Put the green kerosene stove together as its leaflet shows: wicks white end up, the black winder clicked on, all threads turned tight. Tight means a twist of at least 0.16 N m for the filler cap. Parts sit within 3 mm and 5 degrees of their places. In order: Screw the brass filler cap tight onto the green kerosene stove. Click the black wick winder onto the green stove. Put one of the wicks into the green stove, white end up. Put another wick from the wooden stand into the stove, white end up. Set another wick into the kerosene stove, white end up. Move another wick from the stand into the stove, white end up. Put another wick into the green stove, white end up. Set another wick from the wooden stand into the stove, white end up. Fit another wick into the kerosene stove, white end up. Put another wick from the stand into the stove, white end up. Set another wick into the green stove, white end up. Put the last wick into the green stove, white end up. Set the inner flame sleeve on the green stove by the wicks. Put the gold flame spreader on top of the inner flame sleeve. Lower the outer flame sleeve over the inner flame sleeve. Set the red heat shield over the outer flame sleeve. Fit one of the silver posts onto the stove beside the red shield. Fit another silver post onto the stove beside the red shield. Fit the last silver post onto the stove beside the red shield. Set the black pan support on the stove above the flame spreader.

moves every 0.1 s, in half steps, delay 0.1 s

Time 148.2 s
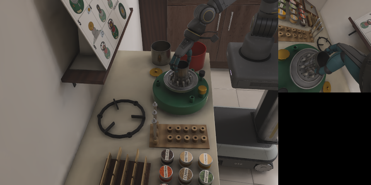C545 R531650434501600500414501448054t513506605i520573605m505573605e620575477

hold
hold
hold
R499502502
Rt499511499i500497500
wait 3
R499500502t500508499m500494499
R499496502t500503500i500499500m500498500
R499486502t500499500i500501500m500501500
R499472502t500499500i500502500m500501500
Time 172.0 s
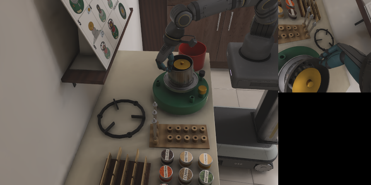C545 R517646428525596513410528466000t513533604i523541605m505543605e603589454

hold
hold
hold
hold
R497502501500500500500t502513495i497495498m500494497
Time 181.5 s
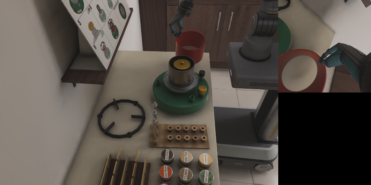C545 R535648495528595487413531539000t516535605i518547605m502541603e620575480

R496364447497526497500
R491374431497526497500
R485388414497528497500
R477404400498528495500
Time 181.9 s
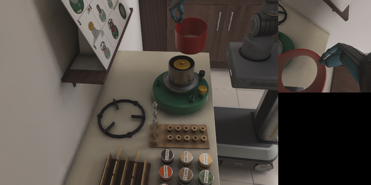C545 R534626486527595482420532551000t517535605i518547605m502541603e622576472

R468426390498526495500
R460446383497524497500
R453468385497522497500
R451482390497520497500
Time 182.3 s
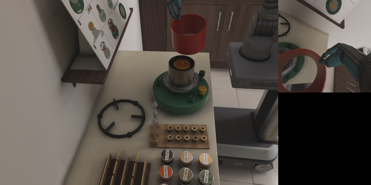C545 R529613468525594477429534562000t517535605i518547605m502541603e615579464

R454498404497518497500
R459508421496514499500
R466514441496510499500
R474514461
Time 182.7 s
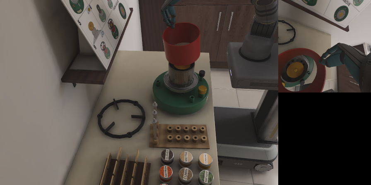C545 R521613451524594474436535569000t517535604i518547605m502541603e603588456

R484512479498504499500
R491508490
R497504497497502501500
hold
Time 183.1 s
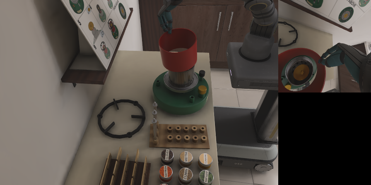C545 R519615447523593473438536570000t517535604i518547605m502541603e598591455

hold
hold
hold
hold
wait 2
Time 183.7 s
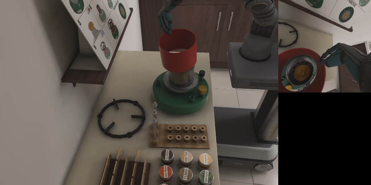C545 R518616447523593473438536570000t517535604i518547605m502541603e598591455

hold
R501498504
R502498505
hold
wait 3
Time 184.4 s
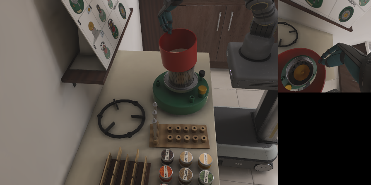C545 R519616447523593473438536570000t517535604i518547605m502541603e599591455

R506498507494500504500
R516500510493500508500
R520500514490500511500
R522502515491500512500
R520504514492500510500
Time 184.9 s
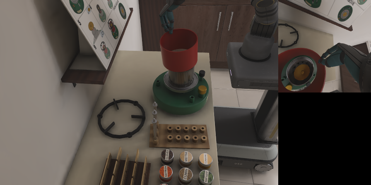C545 R520616448519593470437535569000t517535604i518547605m502541603e604588455

R517504512493500508500e542480507
R515504512493500506500e536486507
R511504510493500506500
R510504508494500504500
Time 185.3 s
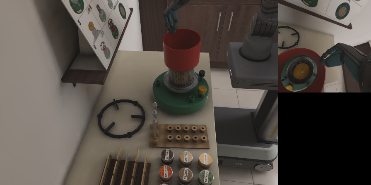C545 R523617450514593466435535568000t517535604i518547605m502541603e611584456

R508504507494500504500
R506502507
R504504506
R503510503
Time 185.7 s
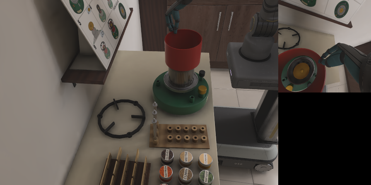C545 R525618450512592464434534567000t517535604i518547605m502541603e615582458

R501520503
R499534502
R499544502
R499552502
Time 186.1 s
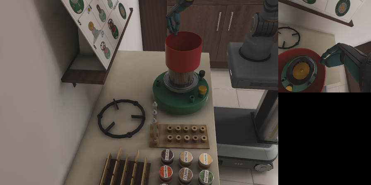C545 R525621451512592464434534567000t517535604i518547605m502541603e616582458

R501556503
R501554503
R501548504
R499536502
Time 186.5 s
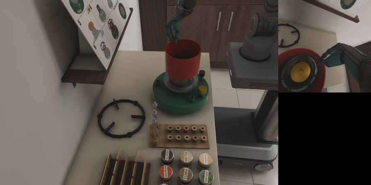C545 R525630450512592464434535567000t517535604i518547605m502541603e617582457

R499526502
R499514502
hold
hold
